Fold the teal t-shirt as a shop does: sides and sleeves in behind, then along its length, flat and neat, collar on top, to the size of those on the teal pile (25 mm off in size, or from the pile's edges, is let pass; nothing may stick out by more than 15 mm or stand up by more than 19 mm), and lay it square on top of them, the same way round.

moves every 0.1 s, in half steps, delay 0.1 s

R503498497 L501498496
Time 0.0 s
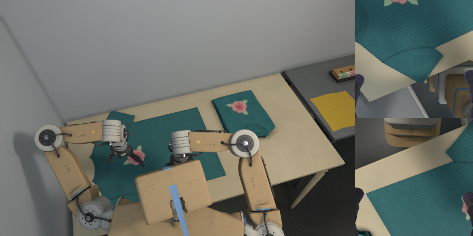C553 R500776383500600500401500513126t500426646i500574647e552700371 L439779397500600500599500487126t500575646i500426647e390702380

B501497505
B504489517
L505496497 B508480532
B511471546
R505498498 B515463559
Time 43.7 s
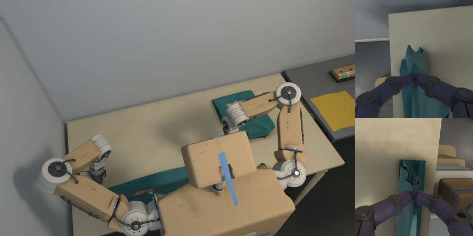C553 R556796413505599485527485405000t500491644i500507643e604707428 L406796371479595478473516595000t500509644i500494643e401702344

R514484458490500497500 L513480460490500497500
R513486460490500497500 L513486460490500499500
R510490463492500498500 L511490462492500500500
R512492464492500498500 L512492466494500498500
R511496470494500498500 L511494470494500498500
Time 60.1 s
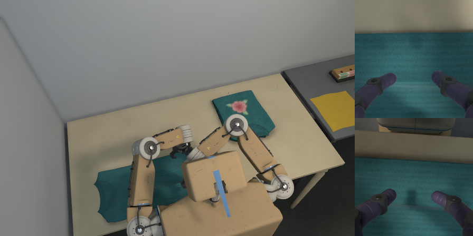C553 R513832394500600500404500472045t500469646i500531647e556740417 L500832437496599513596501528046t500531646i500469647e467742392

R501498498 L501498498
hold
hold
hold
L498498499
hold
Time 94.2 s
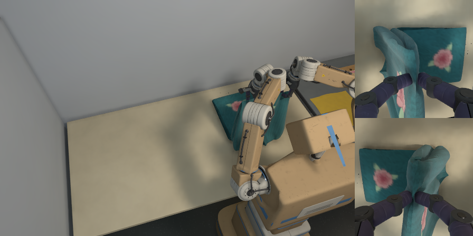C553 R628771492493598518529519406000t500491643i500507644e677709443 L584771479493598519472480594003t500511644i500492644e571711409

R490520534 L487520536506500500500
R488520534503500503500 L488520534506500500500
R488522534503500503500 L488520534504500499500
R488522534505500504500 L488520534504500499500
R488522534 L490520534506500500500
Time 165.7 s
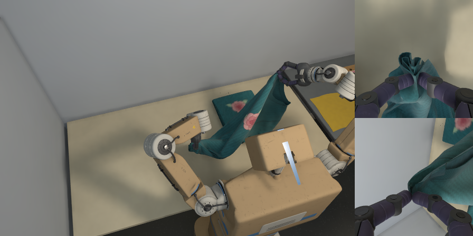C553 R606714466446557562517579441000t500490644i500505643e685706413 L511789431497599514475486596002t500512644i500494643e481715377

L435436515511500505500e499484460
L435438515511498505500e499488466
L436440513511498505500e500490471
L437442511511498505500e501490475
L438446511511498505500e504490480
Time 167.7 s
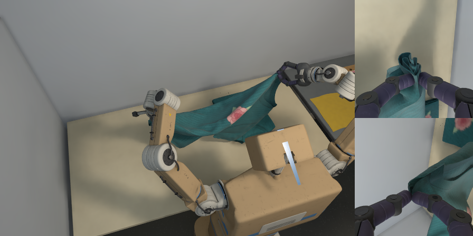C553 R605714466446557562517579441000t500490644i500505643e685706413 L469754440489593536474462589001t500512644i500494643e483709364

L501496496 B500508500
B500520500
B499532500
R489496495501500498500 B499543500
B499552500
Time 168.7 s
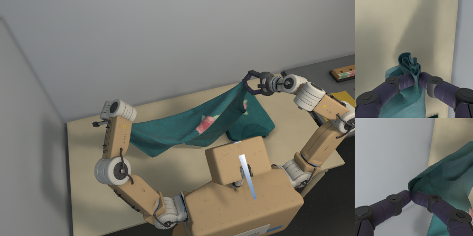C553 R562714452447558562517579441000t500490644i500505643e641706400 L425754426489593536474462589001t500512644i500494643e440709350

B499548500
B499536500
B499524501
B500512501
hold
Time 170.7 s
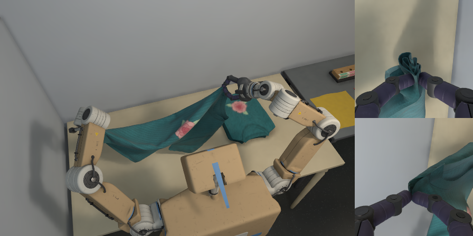C553 R546714447446558562517579441000t500490644i500505643e625706395 L410754421489593536474462589001t500512644i500494643e423709345

hold
hold
hold
hold
hold
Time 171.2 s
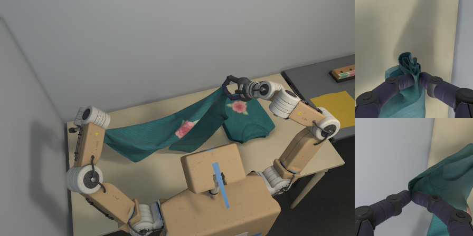C553 R546714447446558562517579441000t500490644i500505643e625706395 L410754421489593536474462589001t500512644i500494643e423709345

hold
hold
hold
hold
hold
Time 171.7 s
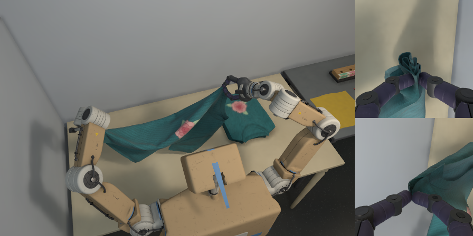C553 R546714447446558562517579441000t500490644i500505643e625706395 L410754421489593536474462589001t500512644i500494643e423709345

hold
hold
hold
hold
hold
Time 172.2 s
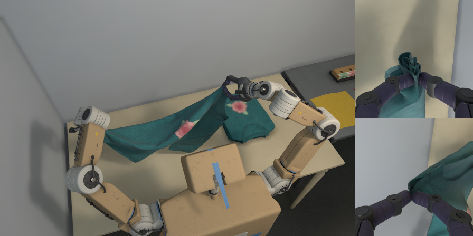C553 R546714447446558562517579441000t500490644i500505643e625706395 L410754421489593536474462589001t500512644i500494643e423709345

L499498502i500532478
R502498501 L500500506502500501500
R501498504 L498500514504500501500
R501496504 L496500520504500501500
R500496506502502501500 L495500526506500502500
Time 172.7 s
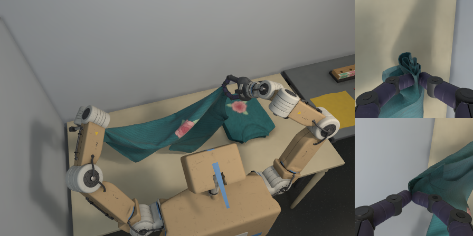C553 R545714448446558562517579441000t500490644i500505643e624706395 L409755424489592538474461588001t500512644i500494643e423709347

R500498508 L494500529508500502500
R499498510 L492502535510500503500
R499498512502500499500 L490504541510500503500
R500498515 L490504543510500503500
R500498515504502501500 L491502545510500503500
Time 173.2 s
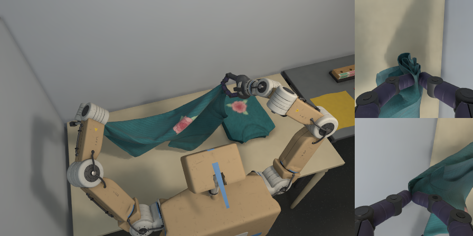C553 R545714452447557563517580442000t500490644i500505643e623706397 L406756435487589544475454585001t500512644i500494643e422711353

R499496512 L490502547512500503500
R499496512 L490502547512500503500
R499498512502500499500 L490504547512500503500
R498498514 L490504547512500503500
R499498512502502499500 L489504545510500503500
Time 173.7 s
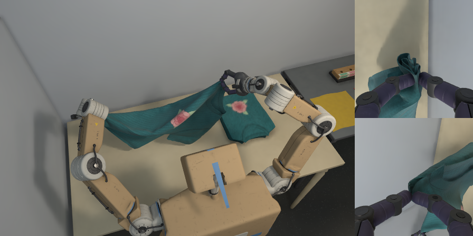C553 R544714457448556564517581444000t500490644i500505643e622706398 L403758449485584552476446581001t500512644i500495643e422715360

R499496510 L490502541510500503500
R501496511502502501500 L491500537510500503500e499522533
R502496509 L492500533510500503500e497524532
R500498508502500501500 L494502527
R498498506 L496500522506500502500
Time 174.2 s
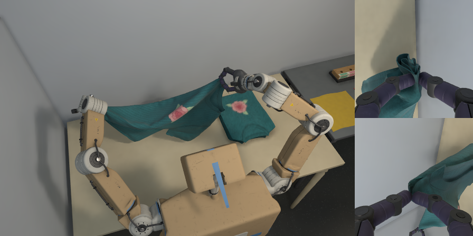C553 R543714460449555566516581444000t500490644i500505643e621706399 L400759460484580557477441577001t500512644i500495643e423719368

R501498502502500501500 L498500514506500502500
L498498508
R501496498
hold
hold
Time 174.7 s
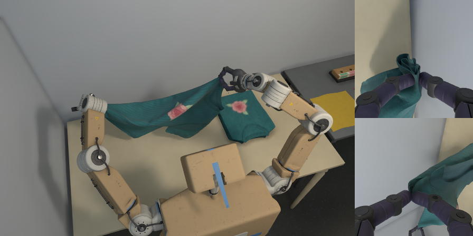C553 R543714461449555566516582445000t500490644i500505643e621706400 L399759462483579559478439576001t500512644i500495643e423720369

hold
hold
hold
L503498497
L504498495
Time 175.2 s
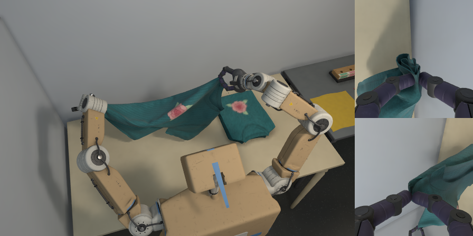C553 R543714461449555566516582445000t500490644i500505643e621706400 L400759462483579559478439576001t500512644i500495643e423720369

hold
L501496496
hold
hold
R502502501 L503508497498500499500
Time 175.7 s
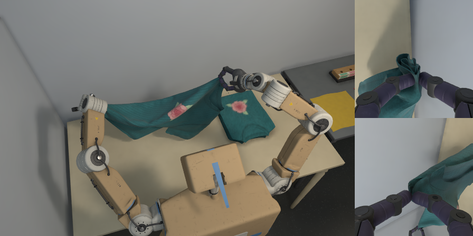C553 R543714461449555566516582445000t500490644i500505643e621706400 L400759462483579559478439576001t500512644i500495643e423720369

R501508502498500499500 L504518495496500499500
R501512504 L505524491496500499500
R498514506496500499500 L507528490494500498500
R498514506496500499500 L510528486492500498500
R500518506496500499500 L511530484492500498500
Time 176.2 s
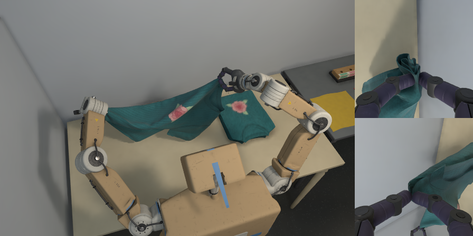C553 R542718463449557565517580443000t500490644i500505643e620707402 L401767460484582555477443579001t500512644i500495643e421722369

R500520508496500499500 L511530482492500498500
R500518508496500499500 L512528479490500497500
R498520508494500498500 L516526475490500497500
R498520508492500498500 L519526472490500497500
R498520506492500498500 L517522470490500497500
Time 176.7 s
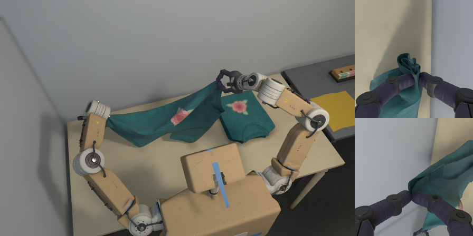C553 R542724466450561561518577439000t500490644i500505643e620709405 L405775455486587548476450583001t500512644i500495643e418723367

R500518506492500498500 L518518468492500498500
R500516506494500498500 L518516468492500498500
R501514504494500498500 L517512470492500498500
R501514504 L516508473494500498500
R499510502496500499500 L513506477494500498500
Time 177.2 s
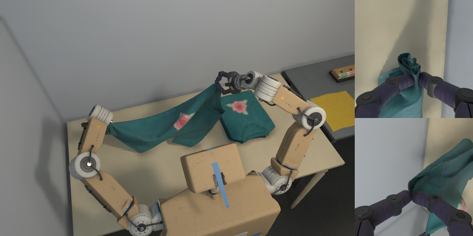C553 R541730468451565558520573434000t500490644i500505643e618710408 L409780447487590542475456586001t500512644i500495643e415724364

R500504500 L509502484
L504498493
hold
hold
hold
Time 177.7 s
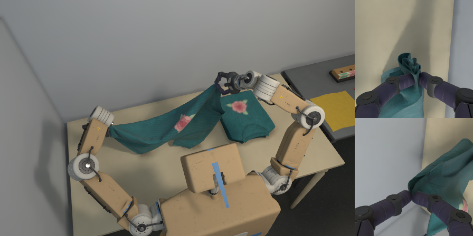C553 R541730468451566557520572433000t500490644i500505643e618710408 L410781445488591541475458587001t500512644i500495643e415723363

hold
hold
hold
hold
hold
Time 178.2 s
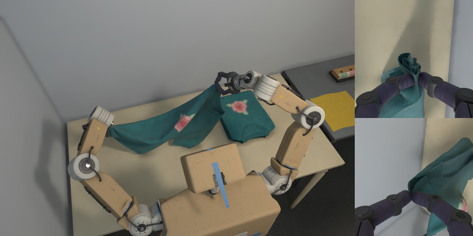C553 R541730468451566557520572433000t500490644i500505643e618710408 L410781445488591541475458587001t500512644i500495643e415724363

hold
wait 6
R502502499 L507506490498500499500
R502506501498500499500 L512514479494500498500
R499508502 L514518473492500498500
R499510502496500499500 L515520471492500498500
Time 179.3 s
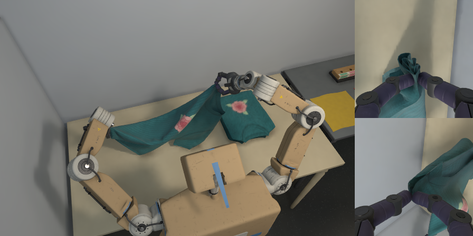C553 R541732469452567556520571433000t500490644i500505643e618711409 L411783443488592538474460588001t500512644i500494643e413724362

R499512502 L517524470493500496500
R501512502498500499500 L520526466491500495500
R501512502496500499500 L521528464488500497500e499498496
R501514502 L521530462488500497500e502492494
R501518502496500499500 L522534461488500497500
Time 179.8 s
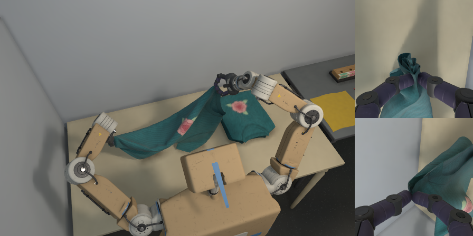C553 R541736470452569554521569431000t500490644i500505643e618712411 L416791434491595531473468591001t500512644i500494643e411725359

R501518502496500499500 L522536459488500497500
R499518504496500501500 L522536459487500496500
R499518504496500501500 L525538457487500496500
R501518502494500498500 L525542455487500496500
R502518501 L524542455487500496500
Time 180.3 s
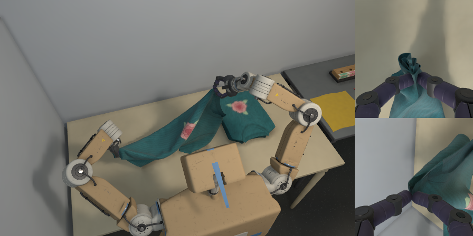C553 R540741472453571551521566428000t500490644i500505643e617714414 L422802423494598520472479594001t500512644i500494643e408728359

R500520500494500498500 L524544453487500494500
R499520502494500498500 L525544455489500495500
R499522502494500498500 L526546455488500497500
R500522500494500498500 L525546457488502497500e497514510
R500520500494500498500 L525546457487500496500
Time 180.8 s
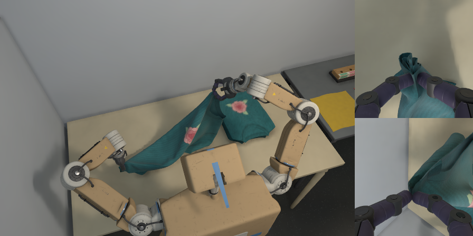C553 R540748472454575547522562424000t500490644i500505643e617716416 L429815411497600509472491595001t500512644i500494644e405733359

R500520500494500498500 L523546457488500497500
R500520500492500498500e492502506 L522546459488500497500i500533477
R500520500492500498500 L522546461489500495500
R499518498494500498500 L521544462491500495500
R501518498496500499500 L519540462492500498500
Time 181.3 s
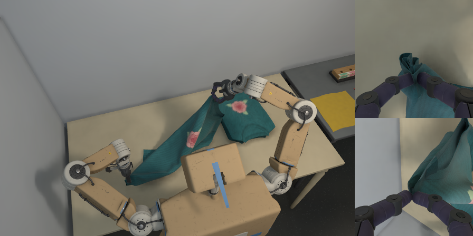C553 R539754473456579543524556421000t500490644i500505643e615717418 L435829400501600498472502596001t500511644i500494644e403739362

R501516498496500499500 L517538463494500498500
R501514498496500499500 L518536466494500498500
R501514498496500499500 L518536468494500498500
R501514498496500499500 L515534471496500499500
R501512498496500499500 L512532472496500499500
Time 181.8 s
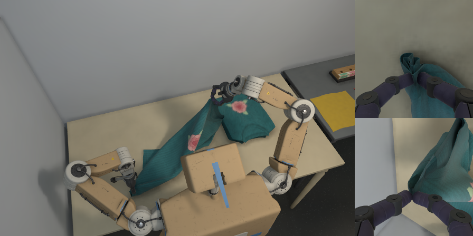C553 R539759473457581539524553419000t500490644i500506643e615718420 L439840391502600493472507596001t500511644i500494644e402745365

R499512496496500499500 L512528474496500499500
R501510496 L511524478
R501508498498500499500 L510520480498500499500
L506512487
hold
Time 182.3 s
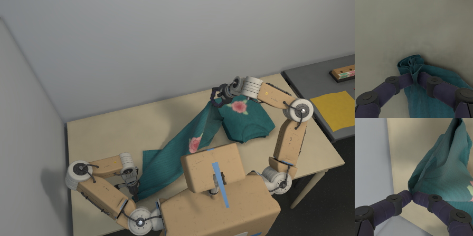C553 R539763473457582537525550417000t500490644i500506643e614719421 L442847386503599490472510595001t500511644i500494644e402749368

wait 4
R501498498
hold
hold
hold
R503496488498500499500 L502488492498500499500
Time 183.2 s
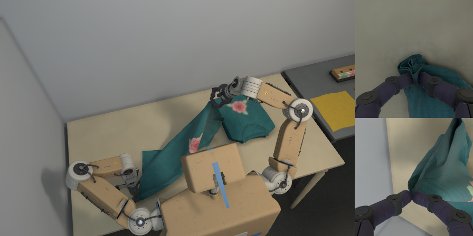C553 R538763473457582537525550417000t500490644i500506643e614719421 L442847386503599490472510595001t500511644i500494644e402749368

R508496481 L503480488496500499500
R511496476496500499500 L502474486494500498500
R514498473494500500500 L503472482492500498500
R515498469494500498500 L504472480490500497500
R518498468494500498500e513492485 L504474478488500497500
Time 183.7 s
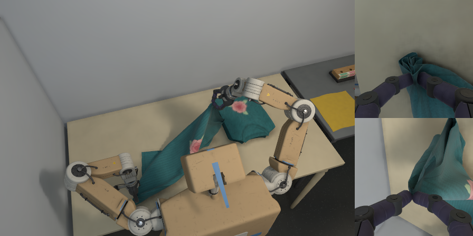C553 R541763468458584534525547415000t500490644i500506643e617719420 L443842382504599486472515595001t500511644i500494644e401746365

R520496466494500498500e517486478 L505476476488500497500
R521496462492500498500e516490482 L505480474488500497500
R521498462492500498500 L505486476488500497500
R521498464492500498500 L505492476488500497500
R522500467490500497500 L505498474492500498500
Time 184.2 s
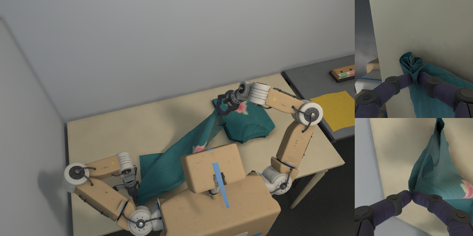C553 R546763459459586530525542413000t500490644i500506643e623717415 L444837376508597475473526593001t500511644i500493644e401744363

R522504467490500497500 L505506474494500498500
R522510469492500498500 L507512477
R519516472492500498500 L507518477498500499500
R517516478492500498500 L506520481498500499500
R516514480492500498500 L503520482
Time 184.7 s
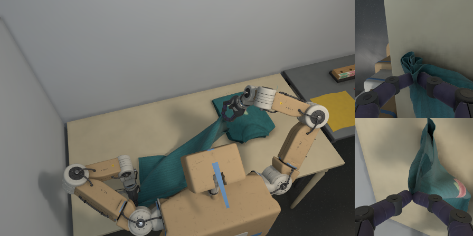C553 R551766451461589523526535410000t500490644i500506643e628719414 L445841370509595472473530592001t500511644i500493644e400748363

R514512481494500498500 L503520484498500499500
R511510484494498498500 L504516487
R507504492 L502508492
hold
hold
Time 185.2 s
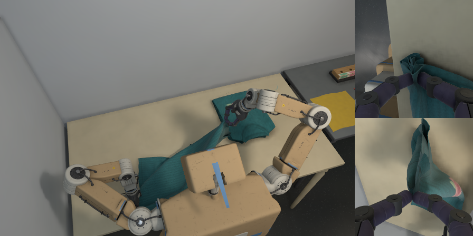C553 R554769448462590519527531409000t500490644i500506643e630721414 L446845367509595471473531591001t500511644i500493644e399751364

hold
hold
hold
L500498500
hold
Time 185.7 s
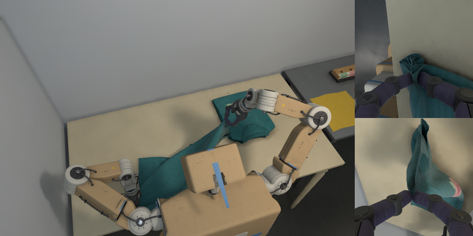C553 R554769448462591519527531409000t500490644i500506643e630721414 L446845367509595471473531591001t500511644i500493644e399751364

hold
hold
L501502498
L501506498t500483492i500524486
Lt500498499i500504497
Lt500508502i500489502
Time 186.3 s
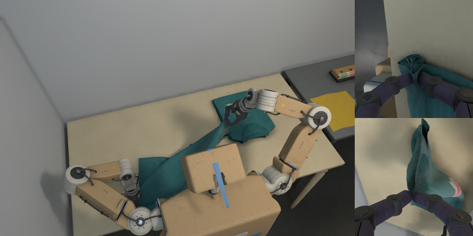C553 R554769448462591519527531409000t500490644i500506643e630721414 L446846367509595470473531591002t500511644i500493644e399751365

Lt500510502i500486502
Lt500510502i500486502
Lt500504501i500493501
Lt500506500i500493500
L501496498t500506500i500494500
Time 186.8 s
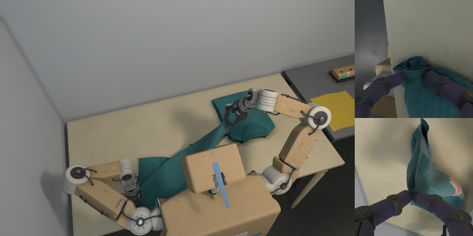C553 R554769448462591519527531409000t500490644i500506643e630721414 L446846367509595471473531591028t500522646i500478646e399751365

L499494498
L497488497t500505500i500495500
L497482497t500503500
L496474499
L497470503e503474490
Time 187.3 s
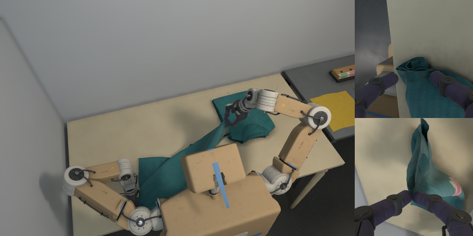C553 R554769448462591519527531409000t500490644i500506643e630721414 L445843367509595471473531591042t500530646i500471646e399749362

L498466508501500502500t500499500
L497462512i500501500
L496462515504500501500t500496499i500506499
L494462519t500499500i500500501
L493468523506502502500i500500501
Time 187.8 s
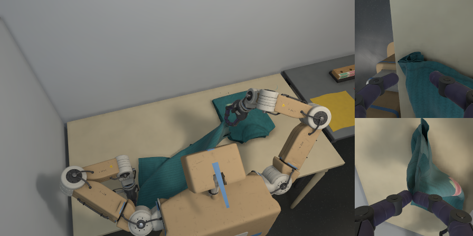C553 R554769448462591519527531409000t500490644i500506643e629721414 L443833371508596473473528592037t500527646i500474646e400742359

L495478530508504502500
L496482541510504503500t500501500
L498484551512504503500
L500484558514506502500
L501486563514506502500i500500499
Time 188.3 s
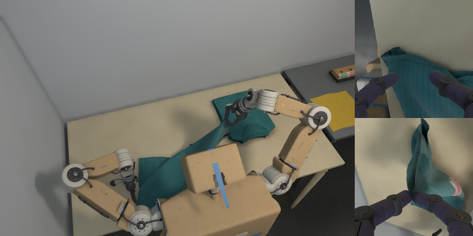C553 R554769448462591519527531409000t500490644i500506643e629721414 L442828384505598482476519595040t500528646i500472647e403739361

L502488565513506504500e523484528
L504492564513506504500e525486530
L505494562514504502500e521494527
L505498556512504501500
L504506551510504503500
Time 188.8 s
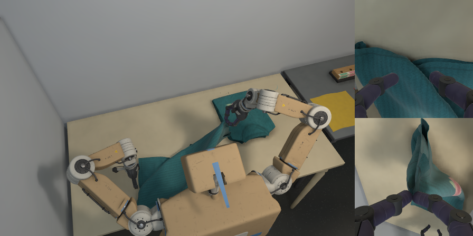C553 R554769448462591519527531409000t500490644i500506643e630721414 L443827401502600493481508598040t500529646i500472646e408736368

L505512547508502502500
L507518542506502502500
L508522538506502502500
L507524533506502502500
L505524526506502502500
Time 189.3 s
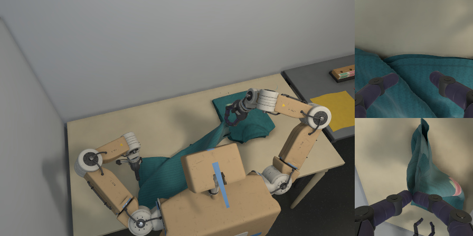C553 R554769448462591519527531409000t500490644i500506643e630721414 L444833413500600497483503598040t500529646i500472646e413740377

L504520522
L505516518504502499500
L504508509
L502502501502500501500
hold
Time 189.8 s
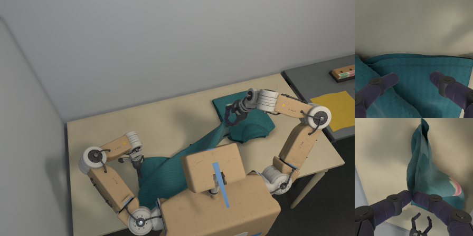C553 R554769448462591519527531409000t500490644i500506643e630721414 L445837418500600500484500599040t500529646i500472646e414742380

hold
L501506496499500502500
L503516497499502504500
L506526495498502506500
L506532493498502506500
